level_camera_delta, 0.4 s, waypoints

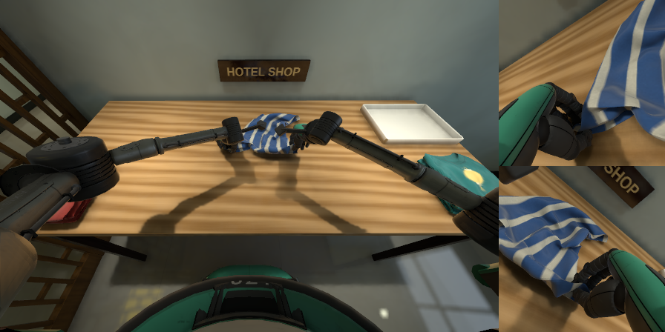R 170 455 427, 0 100 5, 3 -5 100, 0, tips 18 47 122, 26 57 126, 5 54 126, -13 49 122, -27 50 110. L -72 513 475, 0 100 3, 37 3 -93, 14, tips 15 -36 122, 21 -63 124, 4 -68 124, -12 -64 122, -28 -66 110. Base. Head 0 48. Camera 1326, 0 80 60, 100 0 0

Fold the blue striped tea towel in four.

R500500501t501522488i494481492m499492496r500500500l500500500 L499503501500500500486t502479492i500513496m500508498r500503500l500502500 B500500500
